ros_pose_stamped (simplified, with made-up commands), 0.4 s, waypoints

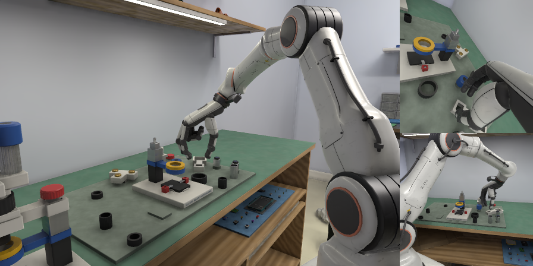R 681 -91 77, -1 1 -100, 55 84 0, 45, tips 21 34 176, 33 99 178, 9 100 178, -14 57 94, -31 55 85. Base. Camera -117 462 359, 80 -56 -21, -57 -82 1
pose: {position: {x: 0.6807, y: -0.0907, z: 0.0772}, orientation: {x: -0.287, y: -0.958, z: -0.003, w: 0.008}}
gripper: {position: 0.0448}
thumb: {thumb_x: 0.0214, thumb_y: 0.0336, thumb_z: 0.1764}
index: {index_x: 0.0335, index_y: 0.0993, index_z: 0.1777}
middle: {middle_x: 0.0089, middle_y: 0.1001, middle_z: 0.1776}
ring: {ring_x: -0.0139, ring_y: 0.0571, ring_z: 0.0941}
little: {little_x: -0.0306, little_y: 0.0554, little_z: 0.0849}
base: {forward: 0.0000, left: 0.0000, turn_left: 0.000}

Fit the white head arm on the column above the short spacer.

pose: {position: {x: 0.6873, y: -0.1007, z: 0.0558}, orientation: {x: -0.313, y: -0.950, z: 0.000, w: 0.000}}
gripper: {position: 0.0453}
thumb: {thumb_x: 0.0215, thumb_y: 0.0333, thumb_z: 0.1764}
index: {index_x: 0.0335, index_y: 0.0995, index_z: 0.1778}
middle: {middle_x: 0.0089, middle_y: 0.1002, middle_z: 0.1776}
ring: {ring_x: -0.0148, ring_y: 0.0572, ring_z: 0.0935}
little: {little_x: -0.0296, little_y: 0.0554, little_z: 0.0847}
